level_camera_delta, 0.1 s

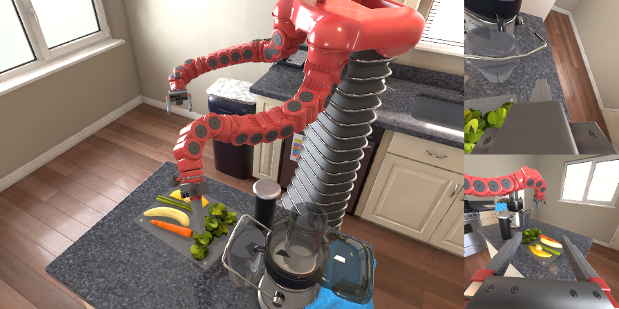R -225 713 1187, 17 7 -98, -99 3 -16, 80. L -89 749 581, 18 71 -68, -56 -50 -66, 0. Camera 983, 0 63 78, 100 0 0

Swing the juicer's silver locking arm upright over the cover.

R500500500500500500500 L504503497500500500501
